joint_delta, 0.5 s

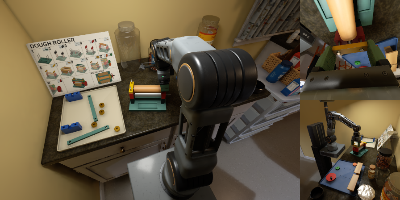R joints 8 8 109 -9 65 -76, 443 -79 144, -5 -13 -99, 95 -32 0, 75. Torso joints 520. Base. Camera 12 142 602, 59 -20 -78, -32 -95 0

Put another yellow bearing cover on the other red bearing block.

R498509512499479505490 B500500500
